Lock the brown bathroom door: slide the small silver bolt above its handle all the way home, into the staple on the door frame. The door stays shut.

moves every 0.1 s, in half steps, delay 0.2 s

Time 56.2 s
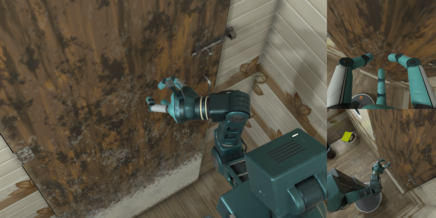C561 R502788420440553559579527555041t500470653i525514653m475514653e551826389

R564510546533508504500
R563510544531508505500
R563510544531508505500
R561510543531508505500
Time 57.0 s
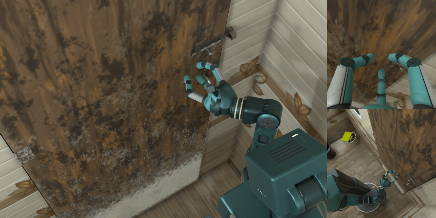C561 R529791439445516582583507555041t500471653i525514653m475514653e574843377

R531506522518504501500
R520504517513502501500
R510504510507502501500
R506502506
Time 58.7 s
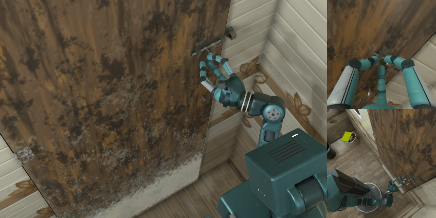C561 R537801457448500585585500552013t500486653i513508653m487508653e578847370

R495506517t500506499i495497499m505497499
R496502513t500506499i494497499m506497499
R499500510t500504500i495497500m505497500
R502500507t500504498i495497497m505497497
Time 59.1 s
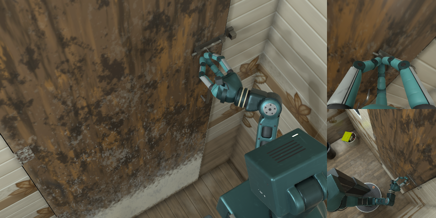C561 R535802460448500585585500552002t500492653i509505653m491505653e577847371

R510500507t500505497i494496496m506496496
R519500510t500506497i493496496m507496496
R527500515
R533500521
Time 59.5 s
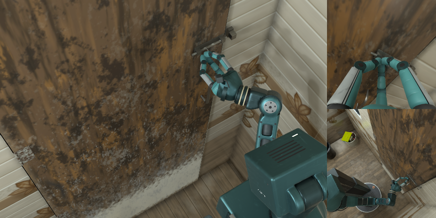C561 R536802462448500586586500552000t500493653i507504653m493504653e578846372

R541500526
R548500531
R547500529i494497497m505497497
R541500526t500505498
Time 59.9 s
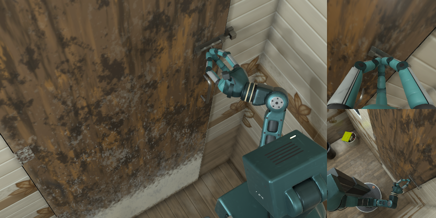C561 R541802465447500585585500553000t500493653i507504653m493504653e580844374

R533500521
R530500518i495497497
R529500519t500505497
R530500518
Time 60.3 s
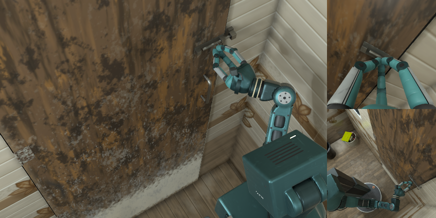C561 R546802467446500584584500554000t500493653i507504653m493504653e583842377

R530500518
Rm504498497
R528500517t500504498
R514500508t500497499i501501499m498501499
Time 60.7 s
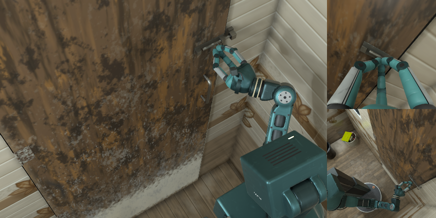C561 R546802468446501584584500554000t500493653i507504653m494504653e584842377

R499500499t500486500i511507500m488507501
R494500494t500479500i518510500m481511501
R494500489t500482500i518510500m481511501
R498498479i511506500m487507500
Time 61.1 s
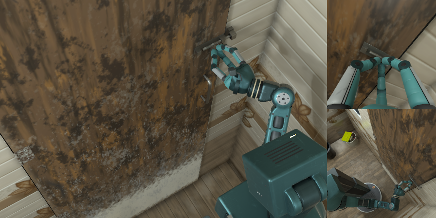C561 R545802467448500585585500552011t500485653i512507652m489506652e583842376

R504498465m496503500
R522500443i501500500
R540500427m501499500
R550500426t500501500
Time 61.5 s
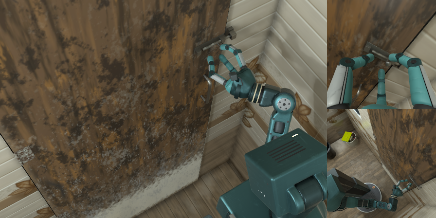C561 R547802460448500585585500552043t500471652i525515652m474515653e583846372

R546500433m502499500
R532500450
R518500470
R506500489
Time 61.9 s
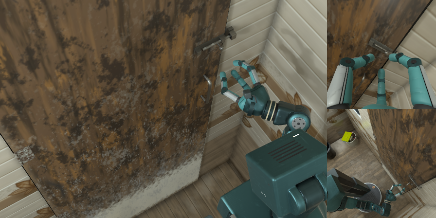C561 R556802447448500586586500552041t500471652i525515652m475514653e586849365

hold
R500500500
hold
hold
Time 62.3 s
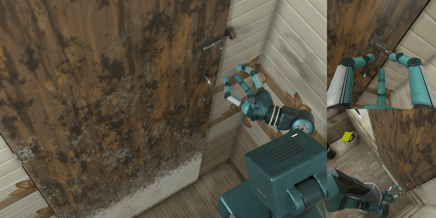C561 R557802445448500586586500552040t500472652i525515652m476514653e587850362

hold
hold
hold
hold
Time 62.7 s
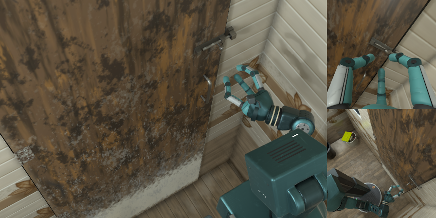C561 R557802445448500586586500552040t500472652i525515652m476514653e587850362

hold
hold
hold
hold
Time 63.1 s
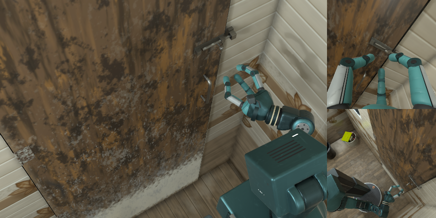C561 R557802445448500586586500552040t500472652i525515652m476514653e587850362

hold
hold
hold
hold
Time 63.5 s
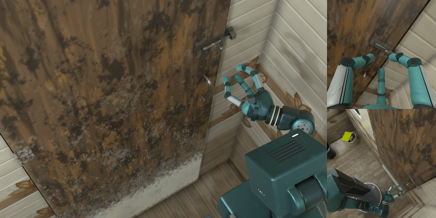C561 R557802445448500586586500552040t500472652i525515652m476514653e587850362

done
